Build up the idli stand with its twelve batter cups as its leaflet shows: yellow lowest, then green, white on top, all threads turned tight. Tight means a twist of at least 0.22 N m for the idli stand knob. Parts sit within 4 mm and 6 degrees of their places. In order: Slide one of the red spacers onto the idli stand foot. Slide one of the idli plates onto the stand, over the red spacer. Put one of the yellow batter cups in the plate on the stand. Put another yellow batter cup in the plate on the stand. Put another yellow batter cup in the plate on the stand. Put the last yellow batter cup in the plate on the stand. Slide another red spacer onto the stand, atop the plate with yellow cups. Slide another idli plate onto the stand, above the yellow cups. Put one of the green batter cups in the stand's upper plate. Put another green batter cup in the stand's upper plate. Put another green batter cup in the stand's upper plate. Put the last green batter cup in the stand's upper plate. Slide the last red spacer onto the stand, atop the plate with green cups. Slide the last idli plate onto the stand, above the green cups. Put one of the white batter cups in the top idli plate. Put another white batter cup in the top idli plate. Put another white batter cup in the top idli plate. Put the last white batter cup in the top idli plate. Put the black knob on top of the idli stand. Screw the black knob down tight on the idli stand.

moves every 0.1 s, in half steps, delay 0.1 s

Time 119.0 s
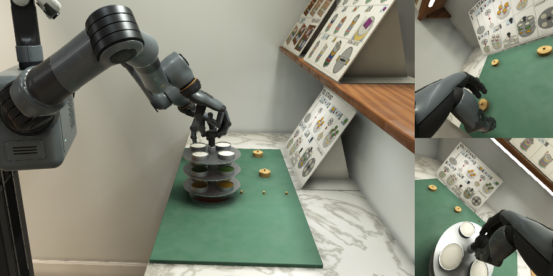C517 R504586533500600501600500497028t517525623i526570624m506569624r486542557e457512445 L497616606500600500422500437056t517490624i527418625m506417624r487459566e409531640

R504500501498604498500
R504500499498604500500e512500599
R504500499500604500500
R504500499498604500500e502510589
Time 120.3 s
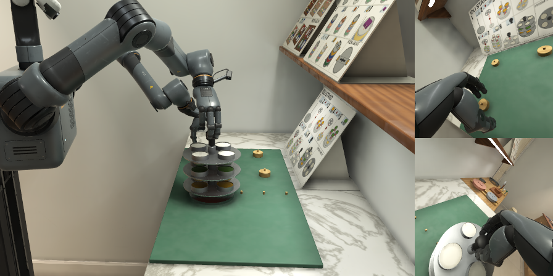C517 R505586533501600501515501401028t516525623i526569624m506569624r486542557e458509485 L497616606500600500422500438056t517490624i527418625m506417624r487459566e408531640

R504500497500482502500t500499500i500501500m500501500
R502500500500464502500t500499500i500502500m500502500
R500500500500436502500t501499500i500503500m500503500e491476463
R498500500500412500500t500499500i500503500m500503500
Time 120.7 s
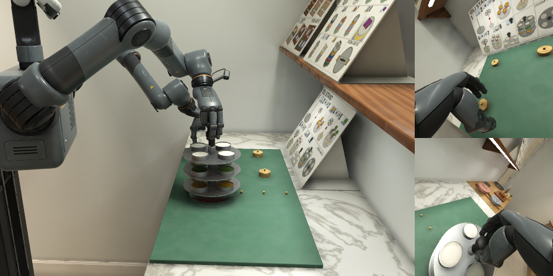C517 R505586533500600501529501404032t515522624i526570624m506571624r486542557e457508482 L497616606500600500422500438056t517490624i527418625m506417624r487459566e409531640

R496500499502400500500t500497500i500503500m500503500
R496500499502396500500e489484411
R498500498502396502500
R496502501500396502500r500499502e490506400
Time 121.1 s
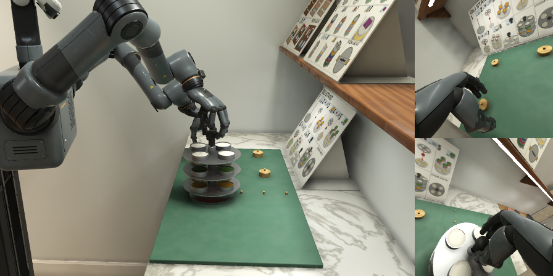C517 R505586533500600501579501438038t516519624i526573624m506574624r486542557e455503467 L497616606500600500422500438056t517490624i527418625m506417624r487459566e409530640

R498502500502396500500r500499505
R498500498502396502500t501500500i500501500r500499505e488524403
R497500496502396502500r500499506
R498500498502400500500r500499505e487526435
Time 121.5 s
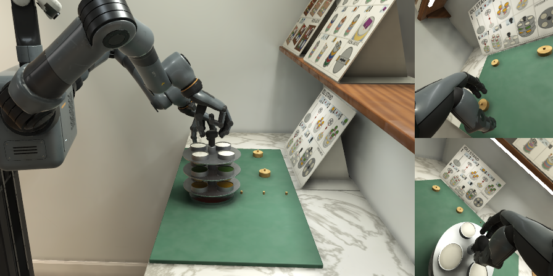C517 R505586533499600501598500521040t516518624i526574624m506574624r487541561e453506446 L497616606500600500422500438056t517490624i527418625m506417624r487459566e409530640

R502500498502412500500m500501500
R502498500502424502500r500500502
R502498502502430502500
R502500502502430500500e529562476
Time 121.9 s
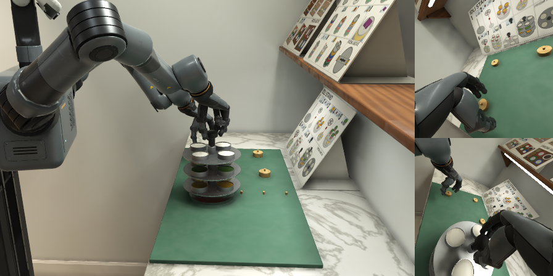C517 R505586532500600500563500578040t517518624i526575624m506575625r487540566e451511436 L497616606500600500422500438056t517490624i527418625m506417624r487459566e408531640

R502500500502426500500e541590476
R503500495502420500500e545600490
R501500496500408500500
R502500498500400500500
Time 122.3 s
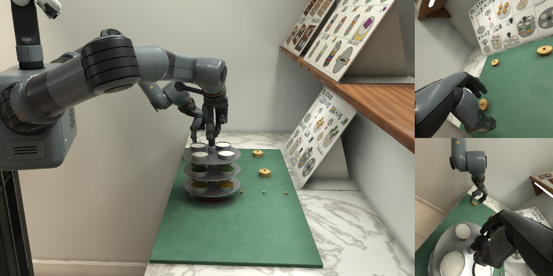C517 R505586532500600501513499599040t517518624i526575624m506575625r487540566e459527432 L497616606500600500422500437056t517490624i527418625m506417624r487459566e408530640

R500498502500396502500
R500500502500396502500e544538587
R500502502500396500500
R500500500498406498500
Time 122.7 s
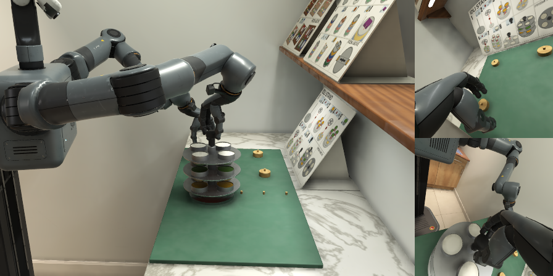C517 R505586532500600502441498581040t517518624i526575624m506575625r487540566e469539445 L497616606500600500422500437056t517490624i527418625m506417624r487459566e409530640

R500500500496432499500
R500500500496460499500e507496548
R500500498498482498500
hold
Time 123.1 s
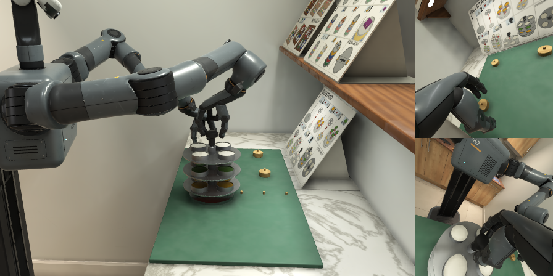C517 R505587532500600501408499540040t517518624i526575624m506575625r487540566e472541460 L497616606500600500422500437056t517490624i527418625m506417624r487459566e409530640

R500500498
R500500500498500500500
hold
hold
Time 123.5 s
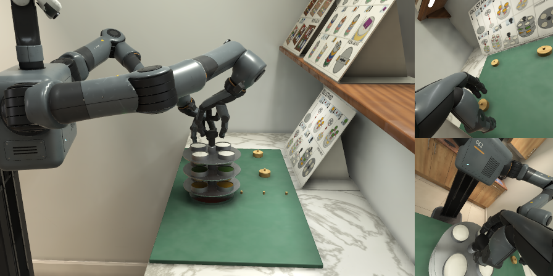C517 R505587532500600501407500538040t517518624i526575624m506575625r487540566e472541461 L497616606500600500422500438056t517490624i527418625m506417624r487459566e409530640

R498500500t500505500i500496500m500496500
R496500499500504498500t500511500i499491500m500490500
R496500499500518498500t500503500i500499500m500499500
R498500498500536500500t501507498i500498499m500498499r500500499
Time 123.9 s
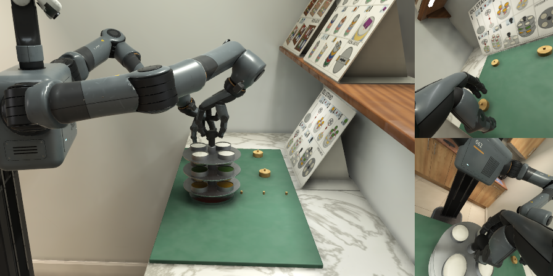C517 R505587532500600500408500539032t517523624i526571625m506571625r487540566e472541460 L497616606500600500422500438056t517490624i527418625m506417624r487459566e409530640

R500502500500564500500t502514497i500495499m500496498r500500497
R500500500500588500500t502517496i499493499m500493498e476482417
R498498498502600500500i499493499r500500497
R496500501502602500500t502517496i499490498m500492498r500500497e458464415
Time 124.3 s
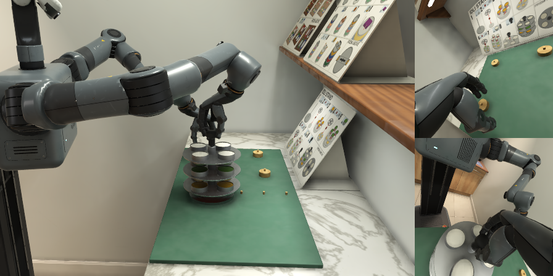C517 R505587532501600499435501576029t516525623i526571624m506570624r487540564e469539448 L497616606500600500422500438056t517490624i527418625m506417624r487459566e409530640

R498500500502602500500r500500497
R498500502502598500500i499490498r500500497e454446448
R498500502500590500500r500500497e459440469
R498500502500580498500
